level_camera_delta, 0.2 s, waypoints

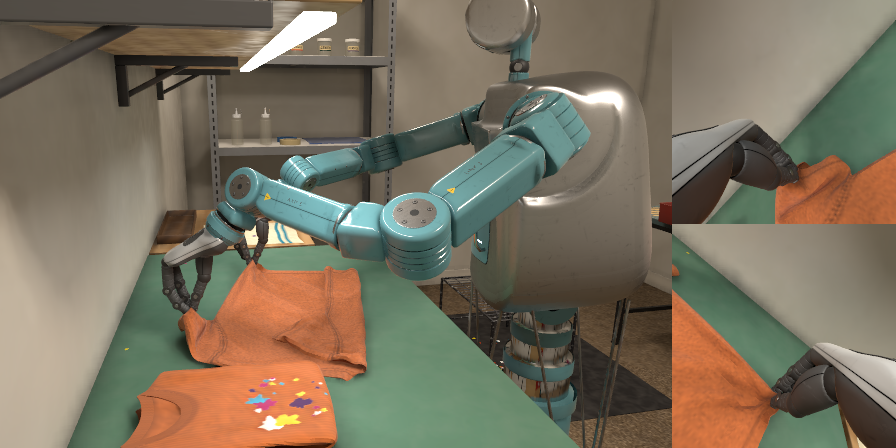R -193 376 1188, -5 100 0, -100 -5 -3, 0, tips 15 40 125, 22 50 126, 5 49 126. L -245 349 853, -4 100 0, 99 4 10, 0, tips 17 -41 125, 21 -48 125, 8 -51 127. Base. Camera 414, 0 24 97, 100 0 0

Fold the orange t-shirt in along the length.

R506495501500499503500t504530485i497479490m500489494 L519487500500500500500t502468484i498519490m496514493 B500500500
